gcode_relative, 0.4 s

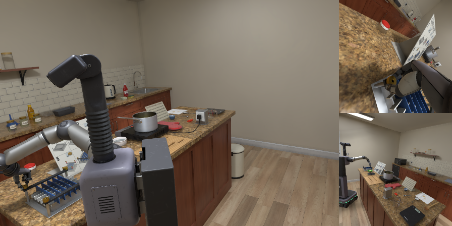R 525 -386 92, 0 -1 -100, -24 -97 1, 9, tips 13 23 104, 13 53 105, 5 38 53, -8 36 47. Base. Camera -100 666 657, -8 -96 -26, -99 11 -8

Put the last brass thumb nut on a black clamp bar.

G91 G1 X0.0 Y0.0 Z0.0 A0.0 B0.0 C0.0 S11.1
M100 (thumb) -3.6 -19.4 5.1
M100 (index) -2.6 17.3 5.9
